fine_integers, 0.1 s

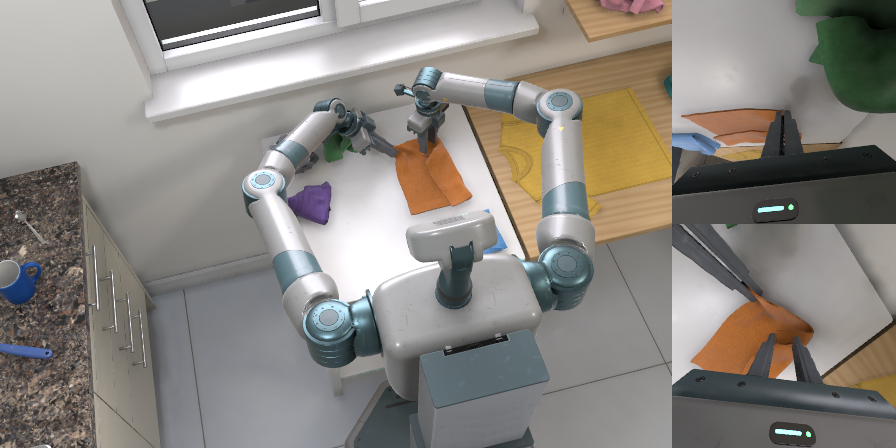R 710 -153 831, 3 -3 -100, 61 -79 4, 32. L 731 -53 808, -7 -62 -78, 100 0 -9, 3. Base. Camera -530 254 2536, 52 -5 -85, -22 -97 -8
70994,-15286,83138,29390,10033,368,3190,73139,-5262,80798,18404,18933,-7271,313,0,0,0

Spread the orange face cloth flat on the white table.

71003,-15191,81722,28786,11258,289,3190,73135,-5292,80812,18407,18929,-7270,351,26,1,1
